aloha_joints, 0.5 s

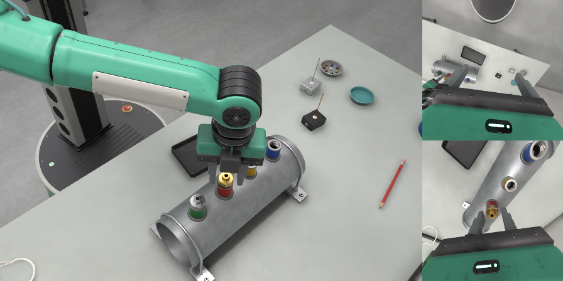R joints 94 25 -106 61 -80 79 -90, 754 -206 180, 0 0 -100, 81 58 0, 40. L joints 118 30 -89 104 -63 98 -103, 495 82 455, 0 0 -100, 0 100 0, 110. Torso joints 700. Camera 970 -554 789, -37 51 -78, 77 63 4
[2.053, 0.524, -1.555, 1.823, -1.104, 1.710, -1.806, 1.00, 1.639, 0.431, -1.856, 1.073, -1.393, 1.376, -1.578, 0.37, 0.700]

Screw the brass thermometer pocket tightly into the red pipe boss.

[2.054, 0.524, -1.554, 1.821, -1.103, 1.711, -1.808, 1.00, 1.647, 0.427, -1.871, 1.071, -1.380, 1.372, -1.458, 0.18, 0.699]
